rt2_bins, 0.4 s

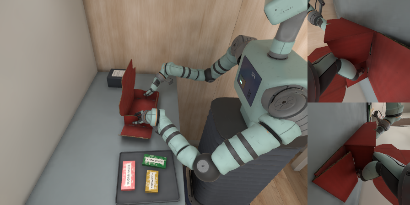R 521 -231 29, 66 -8 -75, 21 98 8, 0, tips 11 44 98, 19 46 104, 3 53 106. L 569 -1 23, 76 5 -64, 1 100 8, 0, tips 16 -36 100, 18 -46 103, 3 -46 103. Base. Camera 440 638 720, 3 -75 -66, -100 -6 2

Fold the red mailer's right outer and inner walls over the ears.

0 128 128 131 128 128 128 255 125 122 131 129 137 132 128 136 131 129 131 126 128 128 131 255 127 128 128 128 129 128 128 128 128 128 128 128
